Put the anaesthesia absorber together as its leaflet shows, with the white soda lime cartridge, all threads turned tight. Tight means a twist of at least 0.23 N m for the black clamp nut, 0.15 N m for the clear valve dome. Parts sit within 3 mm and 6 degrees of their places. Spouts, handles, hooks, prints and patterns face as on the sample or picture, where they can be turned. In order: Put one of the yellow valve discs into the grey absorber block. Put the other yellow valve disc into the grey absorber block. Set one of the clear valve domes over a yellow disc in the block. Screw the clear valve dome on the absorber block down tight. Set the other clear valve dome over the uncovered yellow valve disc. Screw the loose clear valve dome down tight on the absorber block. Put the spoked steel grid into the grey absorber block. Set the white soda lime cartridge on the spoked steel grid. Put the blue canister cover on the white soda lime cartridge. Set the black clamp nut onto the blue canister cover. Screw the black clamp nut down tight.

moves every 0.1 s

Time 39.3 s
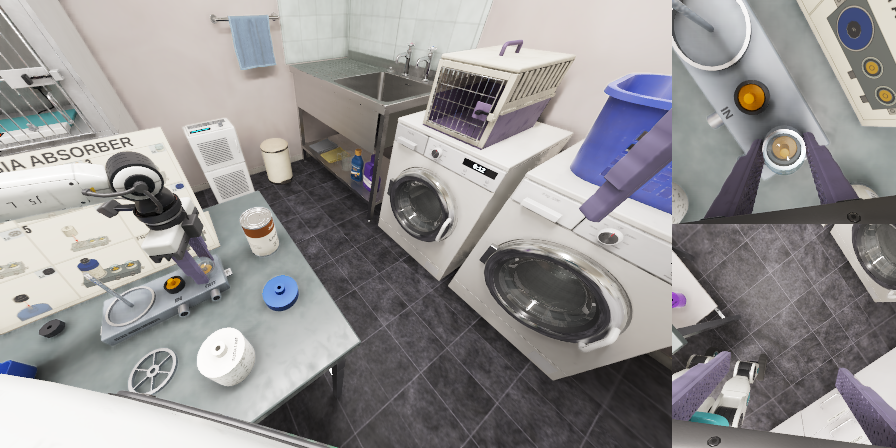C546 R591544297500600500598500479128e611481225 L420615327500600500492500600047e369533274

L500499500500554500500
L500499500500554500500
L500499500500554500500
L501499500500554500500
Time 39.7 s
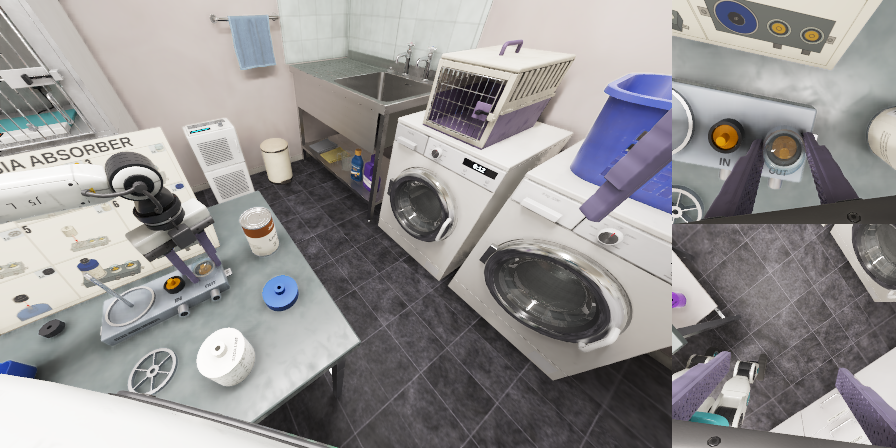C546 R591544297500600500598500479128e611481225 L420615327500600500561500580047e369534274

L501499500500554500500e501497501
Re502502501 L500499500500554500500
L500499500500554500500
L500499500500554500500e501499500
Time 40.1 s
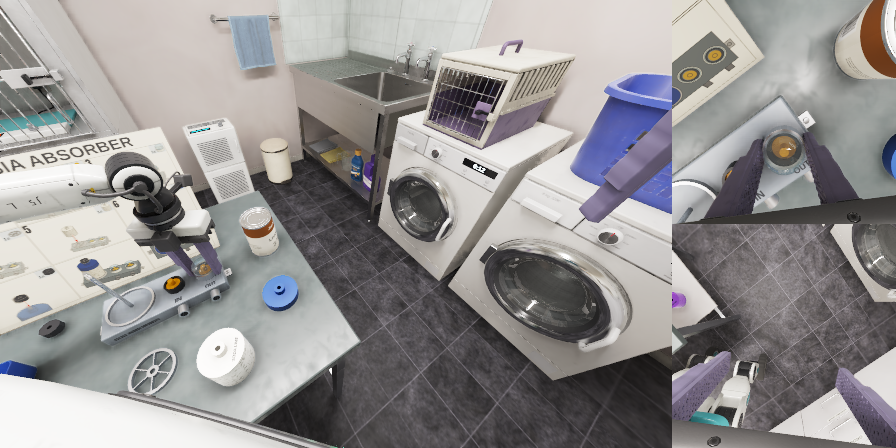C546 R591544297500600500598500479128e611481225 L420615327500600500600500499047e369534274

L500499500500554500500
L500499500500551500500
L500499500500531500500
L500499500500510500500
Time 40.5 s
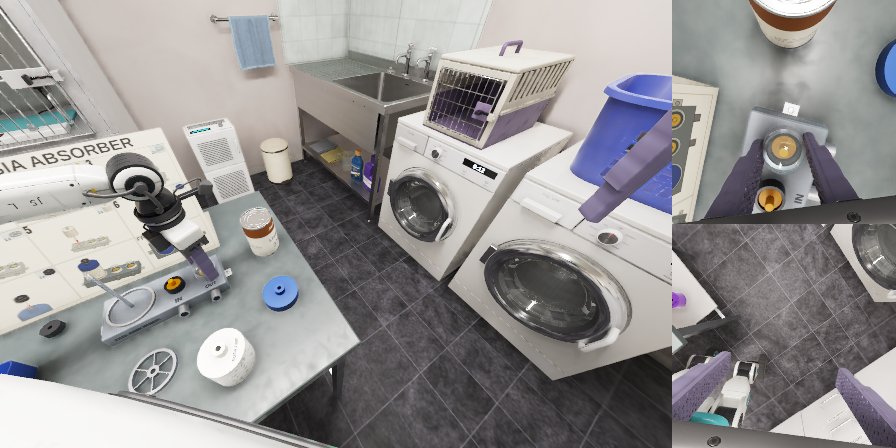C546 R591545297500600500598500479128e612481225 L420616327500600500583500444047e369534274

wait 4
L500498500
hold
hold
L500498500500500500510
hold
hold
hold
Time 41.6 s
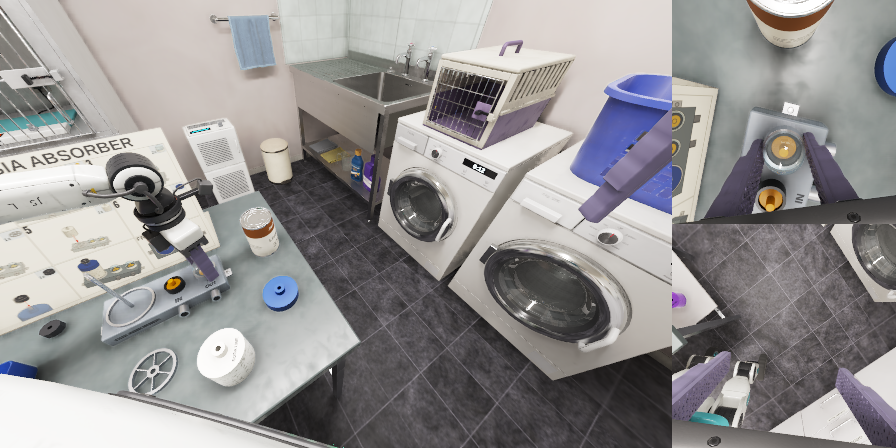C546 R591545297500600500598500479128e612481225 L420615327500600500582500443056e369534274

hold
hold
L500501499500488500500
L500500499500466500500
